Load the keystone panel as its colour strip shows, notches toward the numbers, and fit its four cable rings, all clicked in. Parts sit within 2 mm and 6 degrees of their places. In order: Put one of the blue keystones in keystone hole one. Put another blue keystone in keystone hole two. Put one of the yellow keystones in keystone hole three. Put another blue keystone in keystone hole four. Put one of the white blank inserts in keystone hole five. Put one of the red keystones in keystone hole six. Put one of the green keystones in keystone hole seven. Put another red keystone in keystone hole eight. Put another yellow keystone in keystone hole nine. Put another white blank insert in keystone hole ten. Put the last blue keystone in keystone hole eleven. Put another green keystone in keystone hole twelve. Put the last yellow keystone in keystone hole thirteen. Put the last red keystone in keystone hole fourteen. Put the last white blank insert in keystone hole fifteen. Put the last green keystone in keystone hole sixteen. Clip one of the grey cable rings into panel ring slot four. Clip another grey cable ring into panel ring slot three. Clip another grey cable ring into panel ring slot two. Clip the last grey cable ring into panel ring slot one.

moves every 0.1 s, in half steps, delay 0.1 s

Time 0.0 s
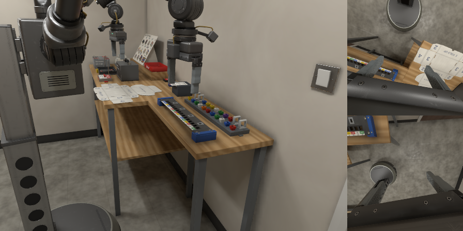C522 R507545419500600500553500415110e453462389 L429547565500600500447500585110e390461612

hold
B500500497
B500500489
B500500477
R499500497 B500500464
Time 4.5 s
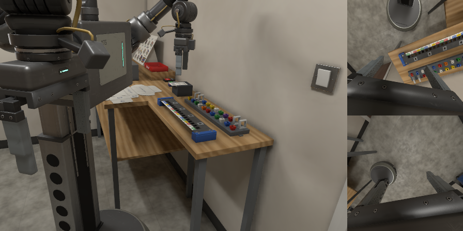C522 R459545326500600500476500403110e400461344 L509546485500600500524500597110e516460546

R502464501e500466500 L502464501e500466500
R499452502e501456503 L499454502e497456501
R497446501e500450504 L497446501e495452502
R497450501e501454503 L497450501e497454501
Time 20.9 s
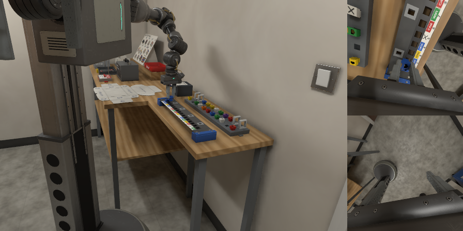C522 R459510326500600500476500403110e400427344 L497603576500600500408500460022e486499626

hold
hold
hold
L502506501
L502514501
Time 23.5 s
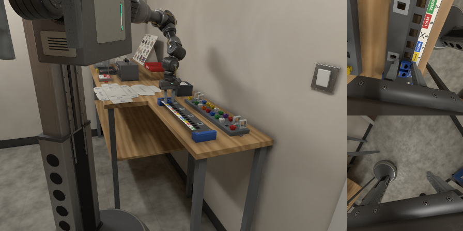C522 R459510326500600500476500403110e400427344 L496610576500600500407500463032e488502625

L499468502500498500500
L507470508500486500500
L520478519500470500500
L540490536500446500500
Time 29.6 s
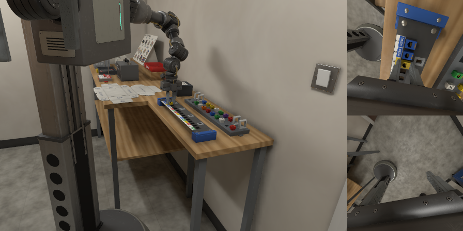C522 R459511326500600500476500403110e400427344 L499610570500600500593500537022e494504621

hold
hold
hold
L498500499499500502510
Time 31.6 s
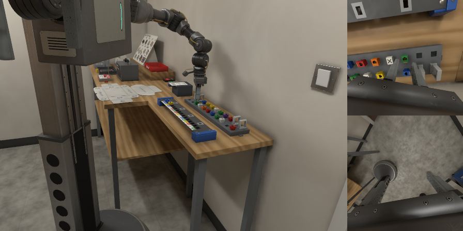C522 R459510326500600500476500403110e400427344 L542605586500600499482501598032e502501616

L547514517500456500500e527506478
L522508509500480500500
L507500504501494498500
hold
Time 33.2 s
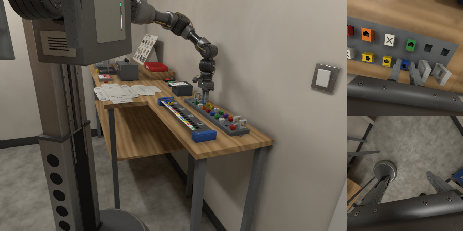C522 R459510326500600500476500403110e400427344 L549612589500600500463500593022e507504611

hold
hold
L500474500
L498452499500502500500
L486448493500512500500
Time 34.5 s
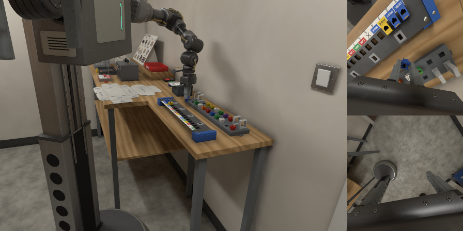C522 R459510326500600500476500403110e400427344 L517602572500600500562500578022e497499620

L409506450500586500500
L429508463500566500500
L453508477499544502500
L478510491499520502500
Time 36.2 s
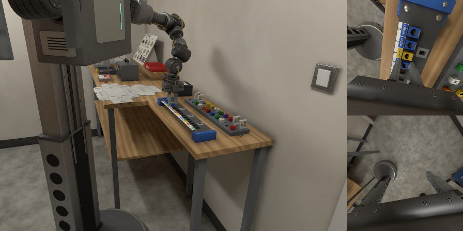C522 R458510326500600500476500403110e400427344 L501610564500600500593500537022e500507616

L498496499
hold
hold
hold
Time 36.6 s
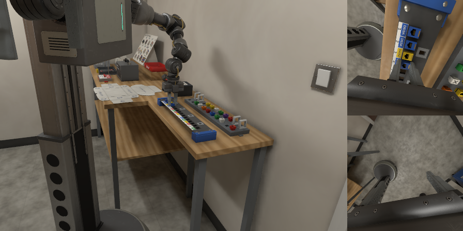C522 R459510327500600500476500403110e400427344 L501610564500600500593500537022e500507616

L498498499500500500510
L498500499
L500498500
L500492500
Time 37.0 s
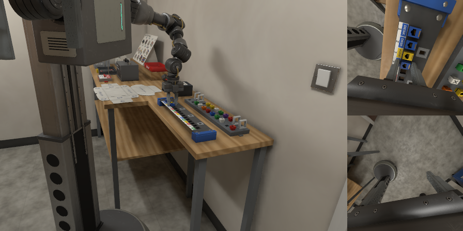C522 R459510326500600500476500403110e400427344 L501610564500600500593500537032e500507616

L500478500
L502468501e499480506
L513470504e500478504
L532480507e503480504
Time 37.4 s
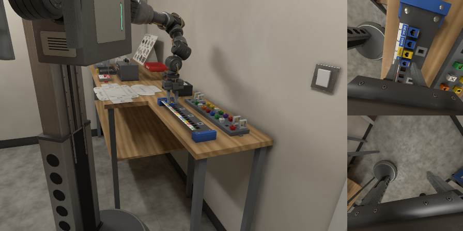C522 R459510326500600500476500403110e400427344 L501605564500600500593500537032e499503617

L563490513e506482501
L589498519
L605502523
L610504525
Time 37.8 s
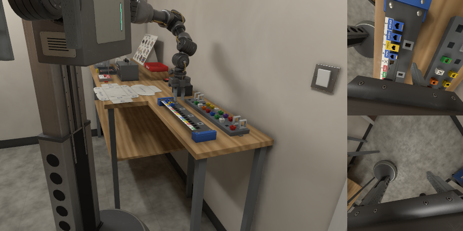C522 R459510326500600500476500403110e400427344 L515603567500600500593500537032e502501616

L608510524
L599514522
L575514515
L548512510
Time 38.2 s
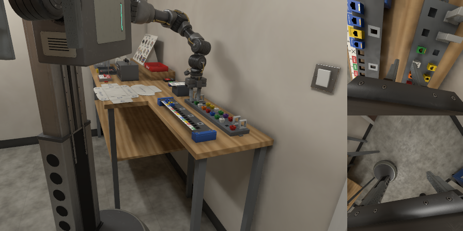C522 R459510326500600500476500403110e400427344 L537605572500600500593500537032e507501611

L521508506
hold
hold
L500500500
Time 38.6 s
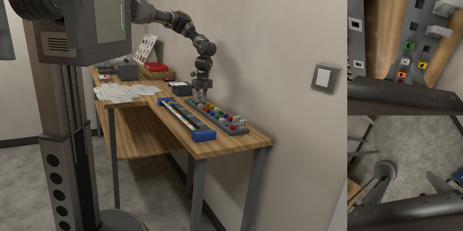C522 R459510326500600500476500403110e400427344 L541607573500600500593500537032e508502610

L500502500
L500514500
L500526500e506508492
L500526500e506508492
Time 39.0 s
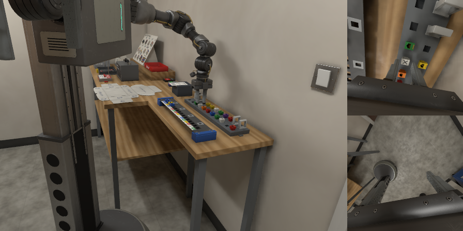C522 R459510326500600500476500403110e400427344 L541609573500600500593500537032e509503610

L500518500e505506494
hold
L500502500
hold
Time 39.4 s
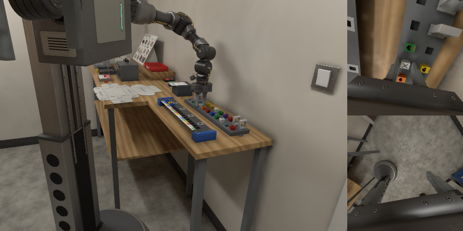C522 R459510326500600500476500403110e400427344 L541612573500600500593500537032e510504609

L498500499500500500480
L498500499
hold
hold
hold
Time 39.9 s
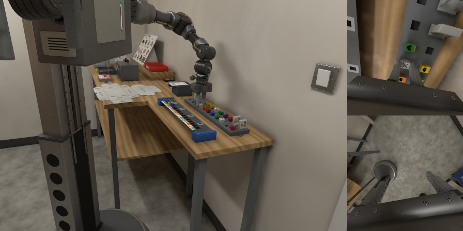C522 R459510326500600500476500403110e400427344 L541612573500600500593500537022e510504609

hold
L500476500
L498452499
L487446496
L470460489
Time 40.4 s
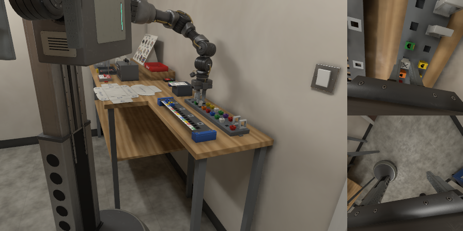C522 R459510326500600500476500403110e400427344 L540605573500600500593500537022e508500611

L443476476
L418492466
L403500461
L397502460e495504506
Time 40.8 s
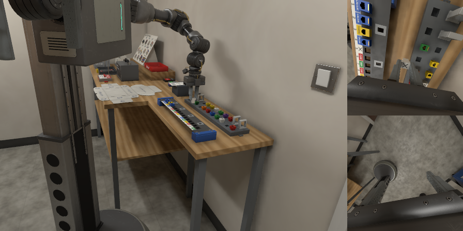C522 R459510326500600500476500403110e400427344 L525602567501600501593499537022e504500614

L397504460
L405506462
L429506472
L456506481
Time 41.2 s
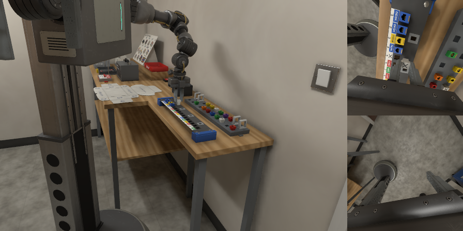C522 R459510326500600500476500403110e400427344 L506603559501600500593499537022e506503612

L479510492
L492514498
L500518500
L500520500
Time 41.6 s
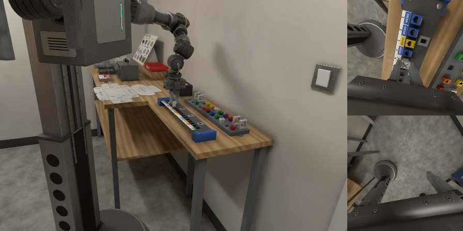C522 R459510326500600500476500403110e400427344 L503605558500600500593500537022e506506611

L500514500
hold
hold
hold
L500510500
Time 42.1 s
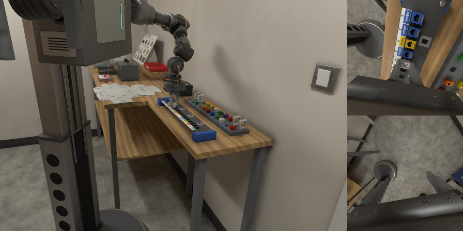C522 R459510326500600500476500403110e400427344 L503607558500600500593500537022e506507611

L500522500
L500528500
L500524500
L500512500
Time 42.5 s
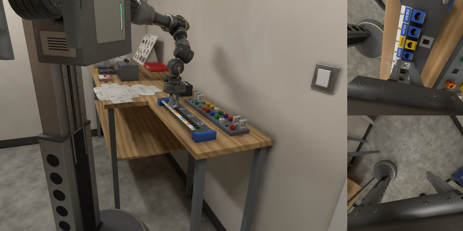C522 R459510326500600500476500403110e400427344 L503610558500600500593500537022e506508611

L500500500
L500496500
hold
hold
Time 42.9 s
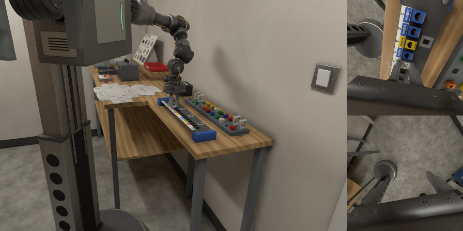C522 R459510327500600500476500403110e400427344 L503610558500600500593500537022e506509611

hold
L500498500499500502510
L500500500
L500498500
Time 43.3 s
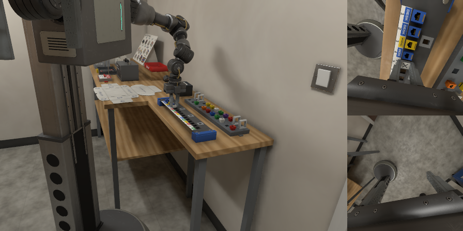C522 R459510326500600500476500403110e400427344 L503610558500600500593500537024e506508611

L500492500
L500480500
L500468500500504500500
L512470499500514500500
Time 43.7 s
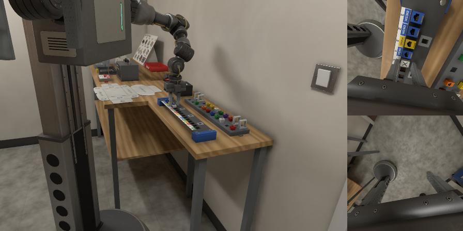C522 R459510326500600500476500403110e400427344 L504606558500600500593500536032e506506612

L529478496500528500500
L555490492500552500500e520484487
L580498488500576500500e529486478
L596500487500590500500e534484472
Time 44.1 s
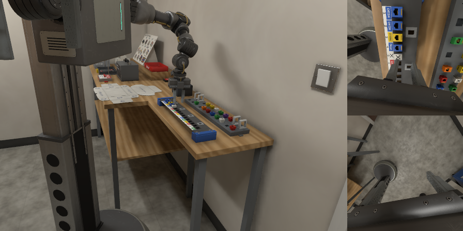C522 R459510326500600500476500403110e400427344 L511603557500600500600500510032e508504611

L597500488500594500500
L598502486500596500500
L598504486500598500500
L595510489498594499500
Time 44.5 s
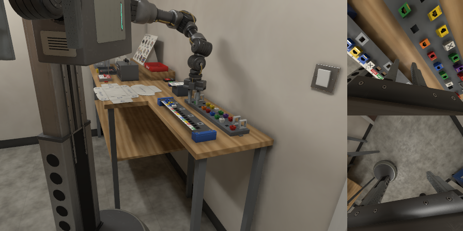C522 R459510326500600500476500403110e400427344 L534604554499600500579501438032e517502602

L588514490499588497500e536496455
L567516491499568497500
L544512493501544498500
L519508498501522498500
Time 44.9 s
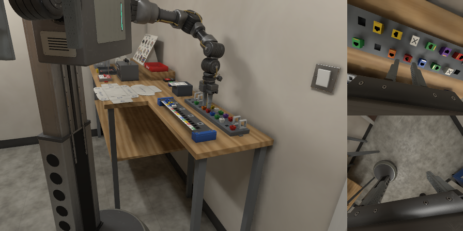C522 R459510326500600500476500403110e400427344 L549607552499600500540500408032e523501594

L504502500
L499500502
hold
L500502500
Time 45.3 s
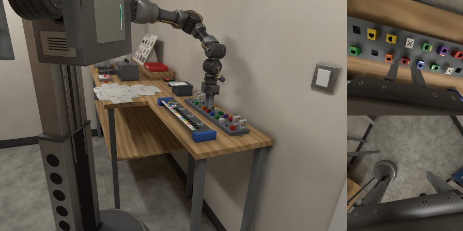C522 R459510326500600500476500403110e400427344 L550607552500600500537500407032e523501593

L500514500
L499524502
L499526502
L500518500
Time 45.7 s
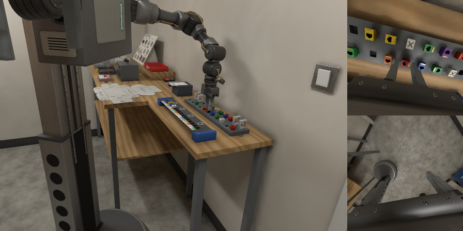C522 R459510326500600500476500403110e400427344 L550611552500600500537500407032e523504593

L500510500
hold
hold
L498500499500500500480
hold
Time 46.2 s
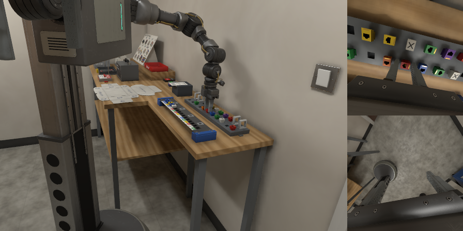C522 R459510326500600500476500403110e400427344 L550612552500600500537500407032e523505592

hold
hold
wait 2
L500474500
L499450502500498500500
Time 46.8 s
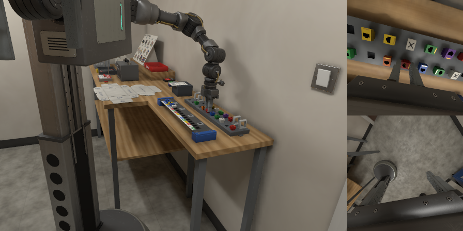C522 R459510326500600500476500403110e400427344 L549612552500600500537500407022e523504593

L488446501500488500500
L470462501499472502500
L446480500499446502500
L427492499500424500500e480498528
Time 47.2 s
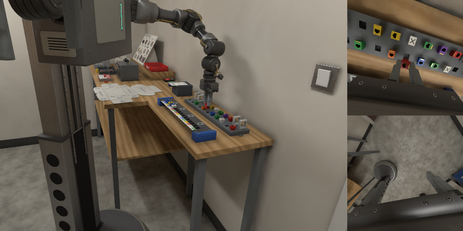C522 R459510326500600500476500403110e400427344 L546602552500600500550500413022e520500598

L412498501500412500500
L408498501499404502500
L406500500499402502500
L405502498501402503500
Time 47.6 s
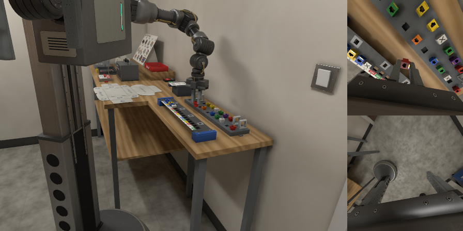C522 R459510326500600500476500403110e400427344 L528602552500600500592500460022e515502604

L409506500502406501500
L415508500500412500500e488514512
L437506500500432500500
L458506499499454502500
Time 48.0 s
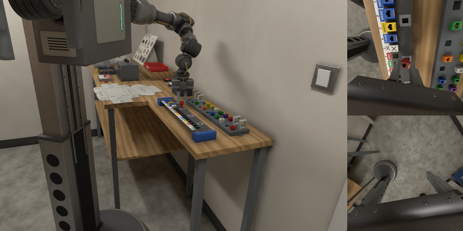C522 R459510326500600500476500403110e400427344 L510603552501600500597499523022e512505606

L480510499499478502500
L493514501
L499518502
L500520500500500500500
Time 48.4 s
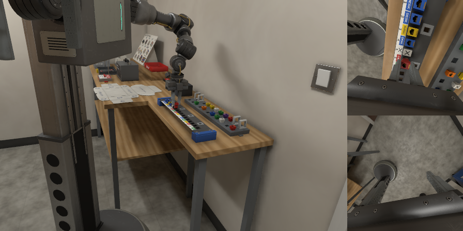C522 R459510326500600500476500403110e400427344 L506605552500600500593500537022e511507606

L500514500
hold
hold
hold
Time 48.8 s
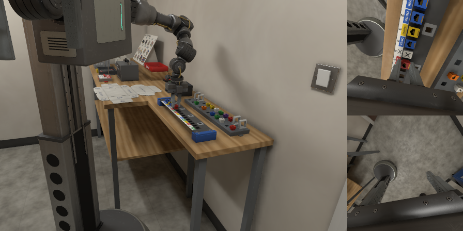C522 R459510326500600500476500403110e400427344 L506607552500600500593500537022e511508606

L500510500
L500522500
L500528500
L500524500
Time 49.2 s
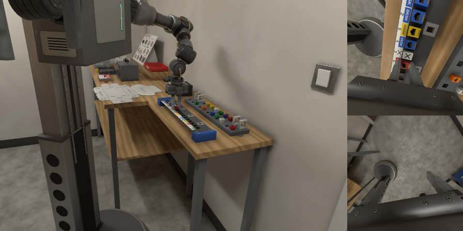C522 R459510326500600500476500403110e400427344 L506610552500600500593500537022e511510605

L500512500
L500500500
L500496500
hold
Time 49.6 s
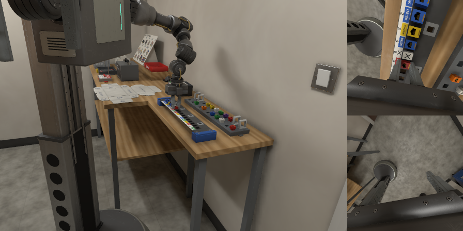C522 R459510327500600500476500403110e400427344 L506610552500600500593500537022e511510605

hold
hold
L500498500500500500510
L500500500
